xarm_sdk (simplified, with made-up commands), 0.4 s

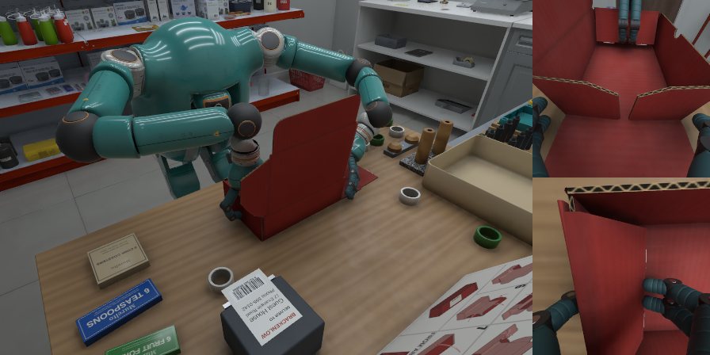R 511 -120 818, 1 1 -100, -2 100 1, 46, tips 0 -32 132, 12 31 133, -12 32 133. L 517 107 822, 0 -83 -56, -100 -1 0, 126, tips 0 93 133, 12 -92 135, -12 -92 135. Base. Camera 1023 -424 1335, -67 47 -58, 58 82 -2
right.set_servo_cartesian([511.3, -119.8, 818.5, 179.7, 0.3, -179.1])
right.set_gripper_position(312)
right.move_thumb(0.0, -31.8, 131.8)
right.move_index(11.5, 31.4, 132.8)
right.move_middle(-11.5, 31.6, 133.2)
left.set_servo_cartesian([517.4, 106.9, 821.6, 179.9, -56.2, -89.6])
left.set_gripper_position(850)
left.move_thumb(0.0, 92.8, 133.3)
left.move_index(11.5, -91.9, 134.7)
left.move_middle(-11.5, -91.6, 134.9)
base.move(0.0, 0.0, 0.0)

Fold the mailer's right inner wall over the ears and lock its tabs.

right.set_servo_cartesian([511.2, -119.8, 818.4, 179.7, 0.3, -179.1])
right.set_gripper_position(196)
right.move_thumb(0.0, -28.3, 130.2)
right.move_index(11.5, 28.0, 130.5)
right.move_middle(-11.5, 28.1, 131.8)
left.set_servo_cartesian([516.4, 107.1, 822.6, 179.9, -56.2, -89.6])
left.move_thumb(0.0, 93.1, 133.1)
left.move_index(11.5, -92.2, 134.8)
left.move_middle(-11.5, -92.0, 134.3)
base.move(0.0, 0.1, 0.0)
